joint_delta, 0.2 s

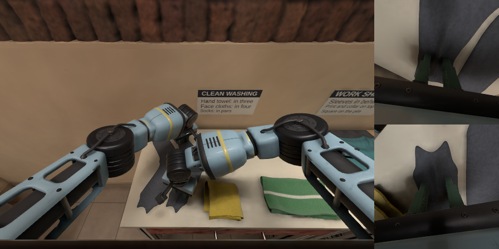R joints 94 7 -111 98 75 -70 120, 355 26 834, 1 0 -100, 41 91 0, 32. L joints 89 -8 -98 32 76 -70 74, 611 19 835, 16 8 -98, -48 88 -1, 22. Torso joints 485. Base. Head 0 44. Camera 135 0 1412, 72 0 -69, 0 -100 0

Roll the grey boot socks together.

R497498498497499501500493 L498499501497501503498491 T498
